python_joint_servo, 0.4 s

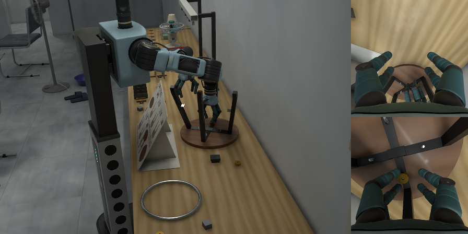R joints 71 13 -109 75 -100 69 122, 436 -39 62, -8 -5 -100, -58 81 0, 34, tips 19 -25 131, 19 25 131, -19 25 131, -19 -25 131. L joints 29 36 -49 113 -134 102 59, 394 148 145, 0 0 -100, 100 9 0, 70, tips 18 43 131, 19 -43 131, -19 -43 131, -19 43 131. Torso joints 808. Base. Camera -382 -1700 1025, 32 83 -46, 92 -38 -5
right.servo_j([1.246, 0.222, -1.896, 1.314, -1.750, 1.196, 2.129])
right.gripper.move(0.034)
right.move_thumb(0.019, -0.025, 0.131)
right.move_index(0.019, 0.025, 0.131)
right.move_middle(-0.019, 0.025, 0.131)
right.move_ring(-0.019, -0.025, 0.131)
left.servo_j([0.504, 0.629, -0.856, 1.979, -2.342, 1.787, 1.037])
left.gripper.move(0.070)
left.move_thumb(0.018, 0.043, 0.131)
left.move_index(0.019, -0.043, 0.131)
left.move_middle(-0.019, -0.043, 0.131)
left.move_ring(-0.019, 0.043, 0.131)
torso.move(0.808)
base.move(0.000, 0.000, 0.000)

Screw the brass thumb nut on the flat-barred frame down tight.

right.servo_j([1.244, 0.260, -1.929, 1.330, -1.771, 1.176, 1.919])
right.gripper.move(0.035)
right.move_index(0.019, 0.026, 0.131)
right.move_middle(-0.019, 0.026, 0.132)
right.move_ring(-0.019, -0.026, 0.131)
